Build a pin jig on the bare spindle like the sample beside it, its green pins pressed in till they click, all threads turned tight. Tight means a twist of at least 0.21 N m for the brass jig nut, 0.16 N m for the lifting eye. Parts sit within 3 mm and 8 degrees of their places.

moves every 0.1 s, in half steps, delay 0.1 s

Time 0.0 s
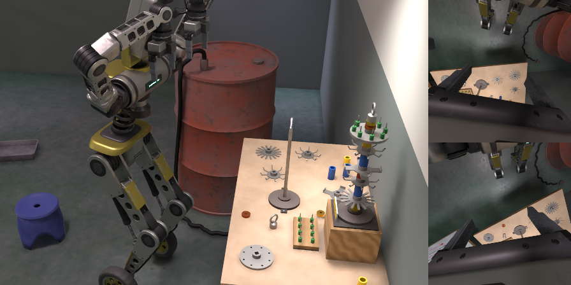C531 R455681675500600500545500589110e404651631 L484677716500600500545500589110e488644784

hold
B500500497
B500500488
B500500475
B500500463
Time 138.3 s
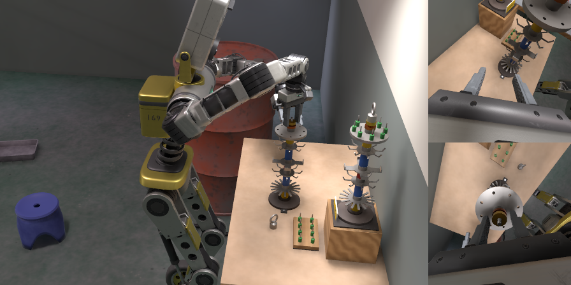C531 R566714648499600499418499442042e528647588 L575739685519568429403500474057e521715779

R500462500
R501466498500496500500
R504468493500490500500
R506474487499480502500
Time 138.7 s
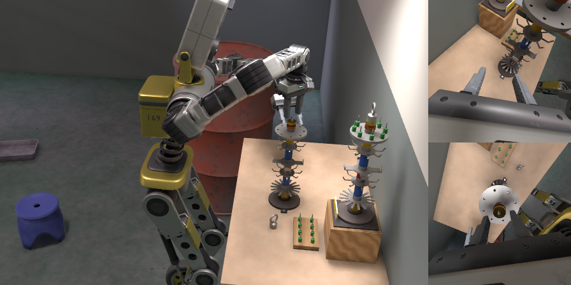C531 R566706648500600500419499441042e527645588 L575739685519568429403500474057e521715779

R507484481499472502500
R511492478500466500500
R509494476500464500500
R510496474499464502500
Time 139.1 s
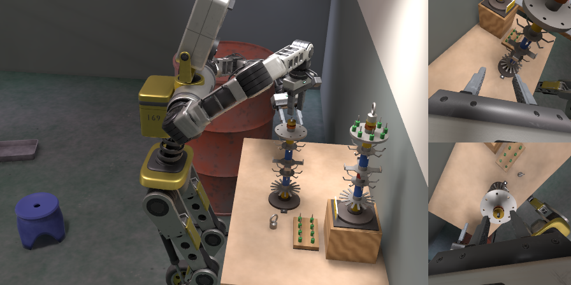C531 R568702644499600499432499426042e527646586 L575739685519568429403500474057e521715779

R511500470499464502500
R512510466499464502500
R512524460499466502500
R513538449499466502474
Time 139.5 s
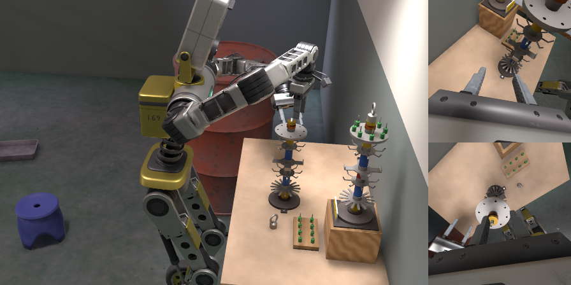C531 R570702638498600499455498410042e528649581 L575739685519568429403500474057e521715779

R515554440499464502500
R514564435499464502500
R511566439501464502500
R510566445501464502500e495534461
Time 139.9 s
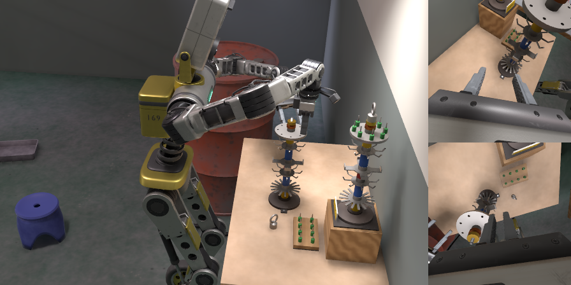C531 R574713625497600498481497402016e528657572 L575739685519568429403500474057e521715779

R508568450500466500500
R505568456500466500500
R501568459502464501500
R498568464502464499500
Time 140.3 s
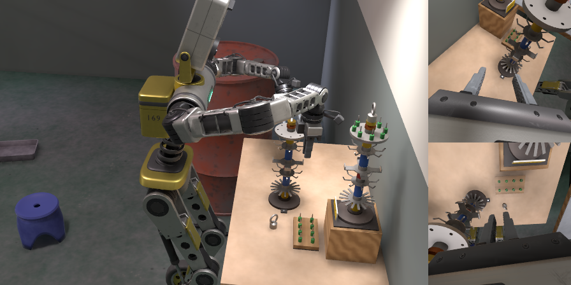C531 R575728614496600498508498400016e527665563 L575739685519568429403500474057e521715779

R497568468502464499500
R496568472501464498500
R495568474501464498500
R495568474502464499500
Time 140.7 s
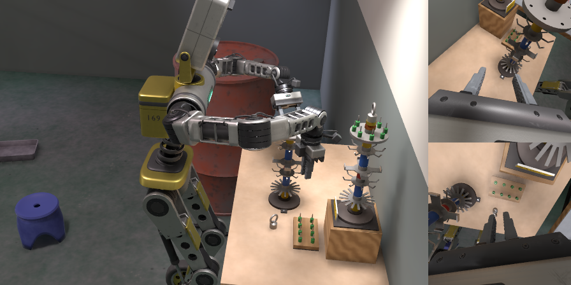C531 R575744606498600498536499407016e526674557 L575739685519568429403500474057e521715779

R496570472502466499500
R495570474501466498500e495526488
R495568474501464498500
R495568474502464499500
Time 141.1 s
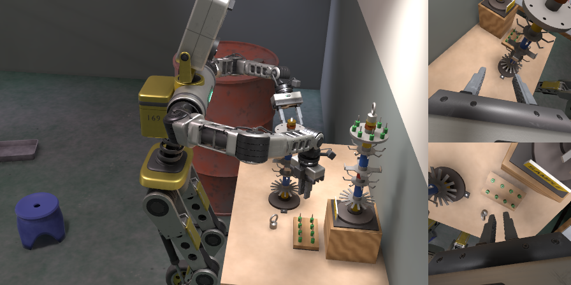C531 R574759600499600499559500420016e525681553 L575739685519568430403500474057e521715779

R495572474502466499500
R496568478500474500500
R497558489500486500500
R499538496501494498500
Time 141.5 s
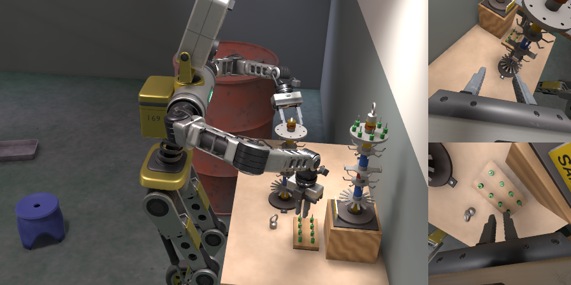C531 R572775595499600500578500437016e524689551 L575739685519568430403500474057e521715779

R500516500
hold
hold
hold
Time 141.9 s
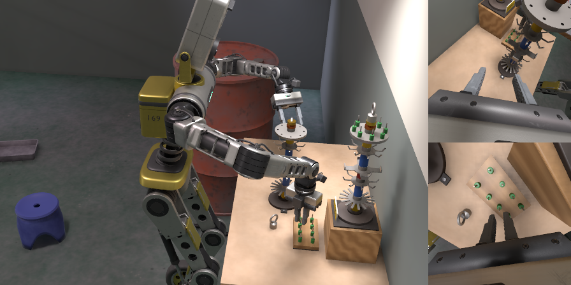C531 R572780594500600500579500439016e524691552 L575739685519568429403500474057e521715779

R500512500
R501526498
R501534498
R498534499
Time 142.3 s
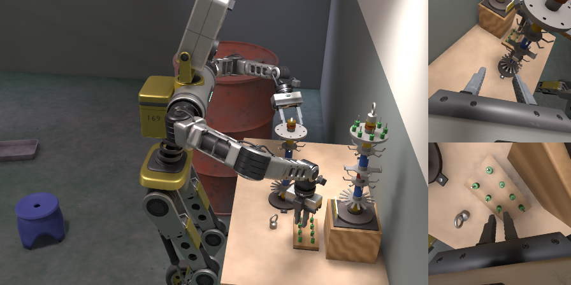C531 R573783594500600500579500439016e525693552 L575739685519568429403500474057e521715779

R498528499
R500522500
R500512500
hold
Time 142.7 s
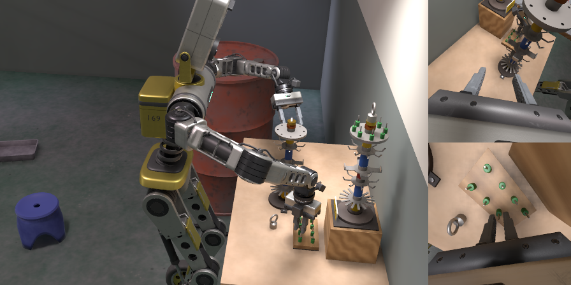C531 R572789594500600500579500439016e526696553 L575739685519568429403500474057e521715779

R500500500
R500500500500500500484
hold
hold
hold
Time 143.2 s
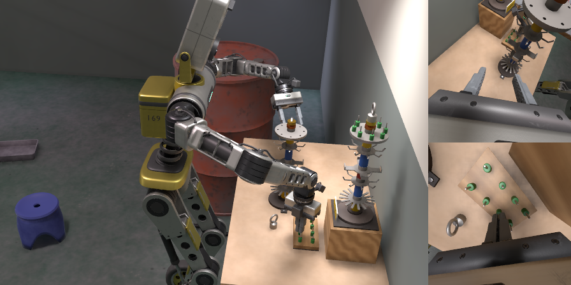C531 R572789594500600500579500439002e526697553 L575739685519568429403500474057e521715779

hold
hold
R500480500
R500460500
R500458500
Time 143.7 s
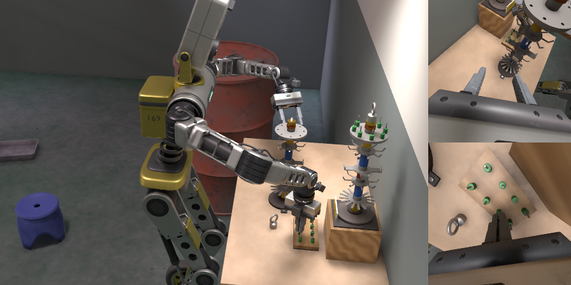C531 R572788594500600500579500439002e526696553 L575739685519568429403500474057e521715779

R500466500e499476498 Le500500500
R501462504
R503450511
R505428524
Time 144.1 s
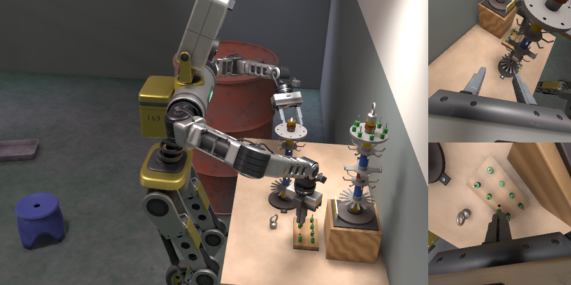C531 R572779594500600500579500439002e524690552 L575739685519568429403500474057e521715779

R506410537499500502500
R508402544
R509402546
R509402546
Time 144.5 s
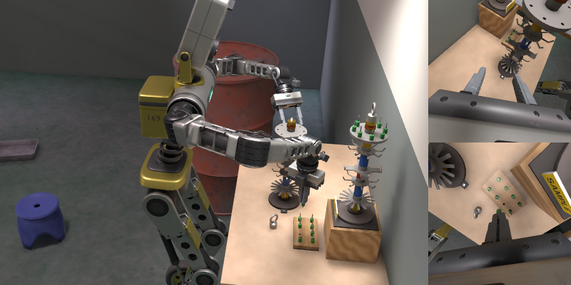C531 R574760602500600500579500439002e525682554 L575739685519568429403500474057e521715779

R510402545499502502500e512450531
R510402545
R509402546
R508406550
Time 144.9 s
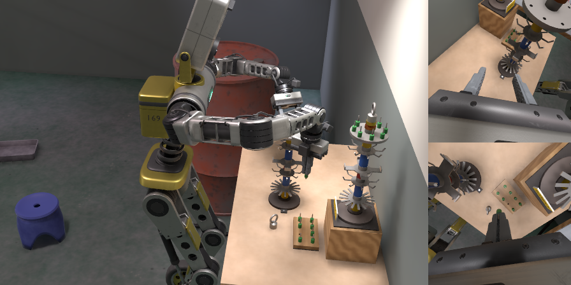C531 R576738612499600499579500438002e528672560 L575739685519568429403500474057e521715779

R509408555
R509414563
R507420571
R502428580e515460569
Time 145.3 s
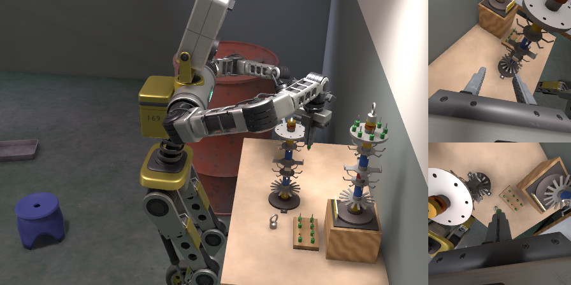C531 R578718624499600500579501438002e531663570 L575739685519568430403500474057e521715779

R498438587e512462574
R490450593501500498500
R485466594
R488490571501498498500
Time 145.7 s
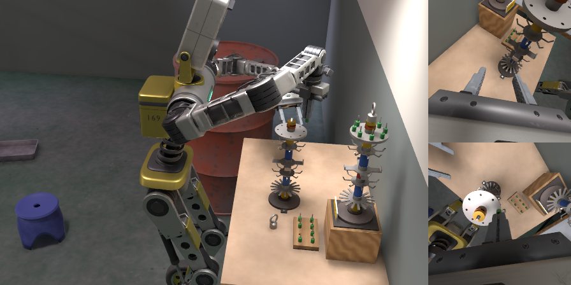C531 R577704643499600499579500438002e534656586 L575739685519568430403500474057e521715779

R492512543
R497524518
R499532504
R500540500
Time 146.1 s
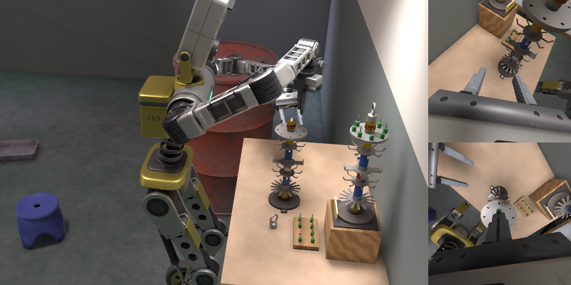C531 R575704654500600499579500439002e536655594 L575739685519568429403500474057e521715779

R501542498
R501528498
hold
hold
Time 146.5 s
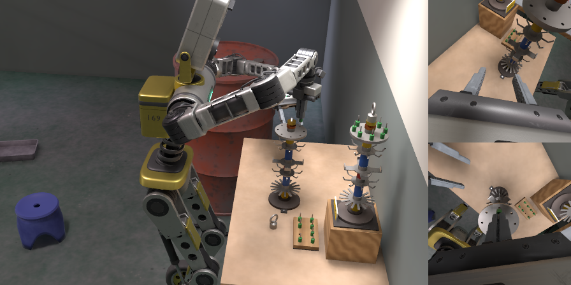C531 R575712654500600500579500439002e537658593 L575739685519568429403500474057e521715779

hold
R498512499
R498522499
R498526499
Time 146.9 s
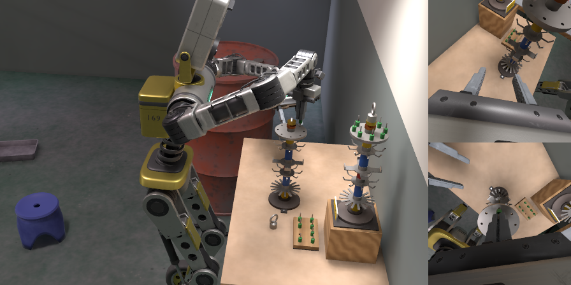C531 R574714654500600500579500439002e537659592 L575739685519568429403500474057e521715779

R500524500
R500528500
R498534499
R498528499
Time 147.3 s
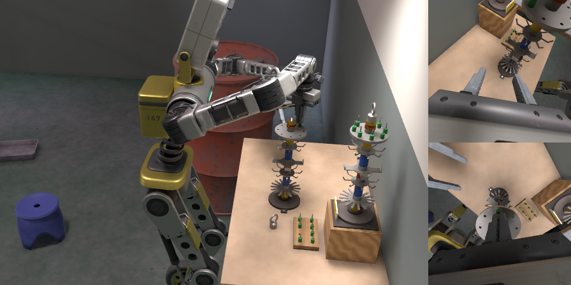C531 R575717654501600500579499439002e538660592 L574739685519568430403500474057e521715779

R500526500
R500514500
R500504500
R498502499499500502500
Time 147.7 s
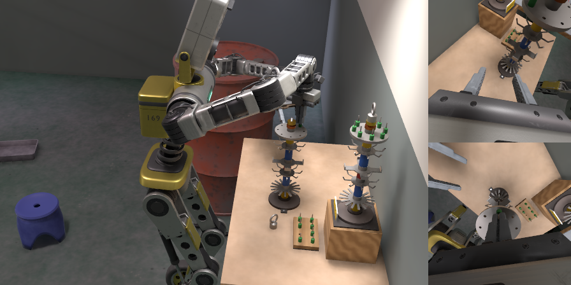C531 R575717654501600500579500439002e538660592 L575739685519568430403500474057e520715779

hold
hold
hold
R498502499499500502514
hold
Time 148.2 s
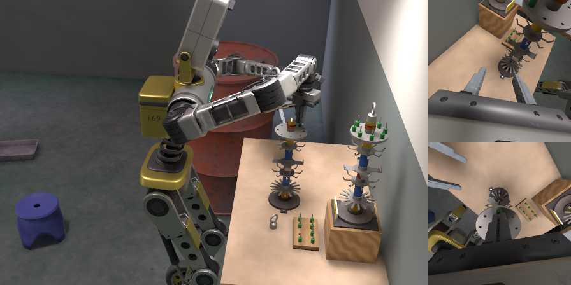C531 R575717654500600500579500439002e538660591 L575739685519568429403500474057e521715779

hold
hold
R502496501
R502480501
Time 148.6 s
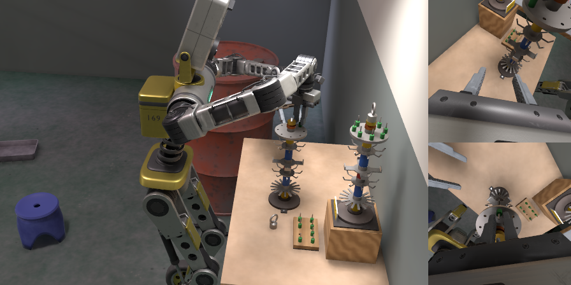C531 R574717654500600500579500439016e538661592 L575739685519568429403500474057e521715779

R500462500
R498458499
R500462500
R504468495
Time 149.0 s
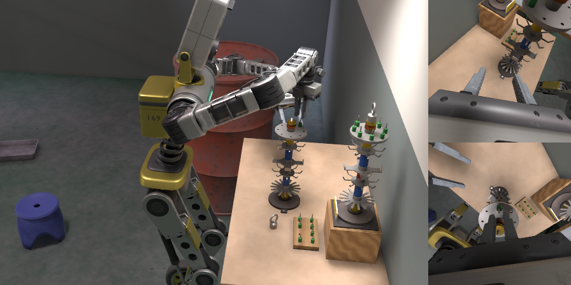C531 R574710654500600500579500439016e537658592 L575739685519568429403500474057e521715779

R509476482
R522496454e493498475
R533516428500502500500
R535532414499504502500
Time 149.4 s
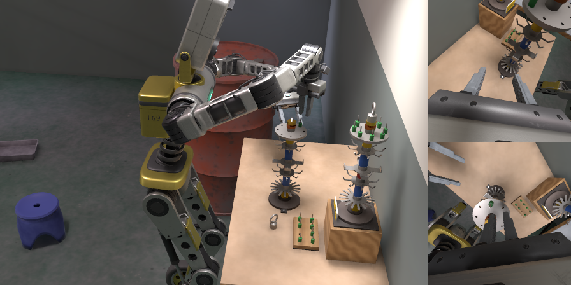C531 R578707647500600500579500438016e536657590 L575739685519568429403500474057e521715779

R529542413498504501500
R513556418
R499568425498504499500
R491574431
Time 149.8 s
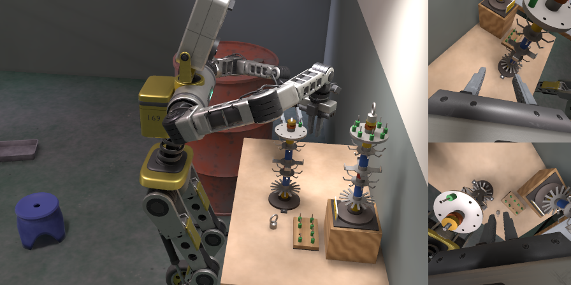C531 R583717628499600499577500436016e534662578 L575739685519568429403500474057e521715779

R488576434500502500500
R485578437500502500500
R483580437e478530452
R482580439
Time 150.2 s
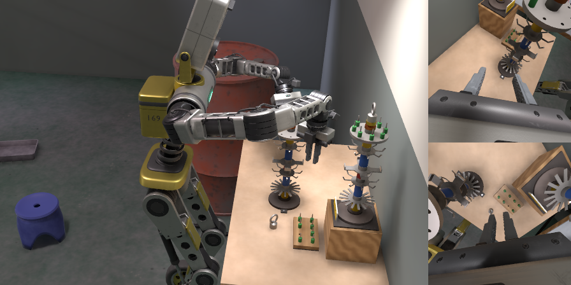C531 R580735614499600499576500435016e530670565 L575739685519568429403500474057e521715779

R482580441
R484580441500498500500
R484582441500496500500
R481582443500496500500
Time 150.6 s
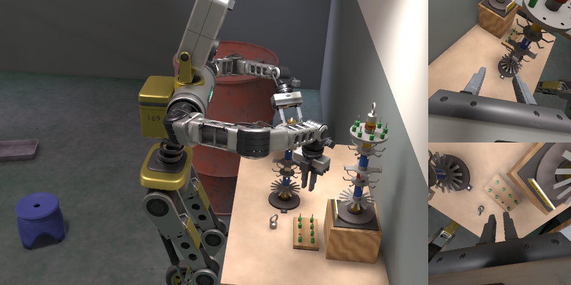C531 R576753600499600499577500436016e525678555 L575739685519568429403500474057e521716779

R481582444502496499500
R484580447502496499500e478534475
R485578452500496500500e484528483
R492564471
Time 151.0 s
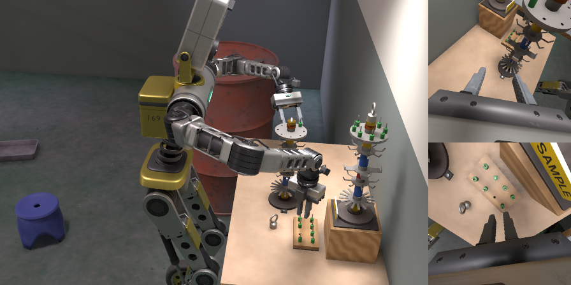C531 R572771588499600500579501438016e520686548 L575739685519568429403500474057e521715779

R495548488
R499526498
R500506500501500498500
hold
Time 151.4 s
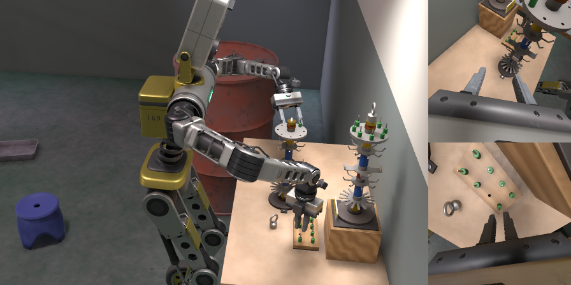C531 R571780585500600500579500439016e520691548 L575739685519568430403500474057e521715779

hold
R500514500
R500528500
R500534500
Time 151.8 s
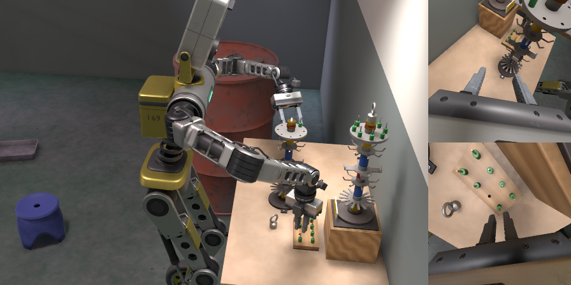C531 R571782585500600500579500439016e520691548 L575739685519568429403500474057e521715779

R500532500
R500528500
R500524500
R500514500
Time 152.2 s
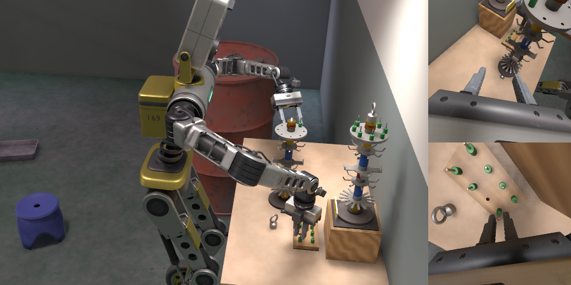C531 R571788585500600500579500439016e521695549 L575739685519568429403500474057e521715779

hold
hold
R500500500500500500484
hold
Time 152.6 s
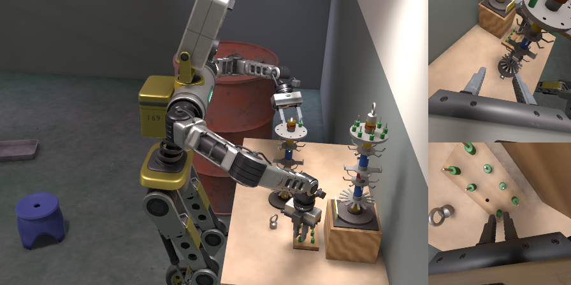C531 R571790585500600500579500439015e522696549 L575739685519568429403500474057e521715779

hold
hold
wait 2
R500480500
R500460500
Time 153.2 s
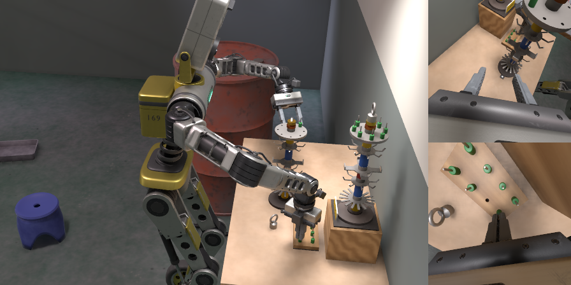C531 R571790585500600500579500439002e522696549 L575739685519568429403500474057e521715779

R500458500
R500466500
R501462502
R501454511499498502500e496470499
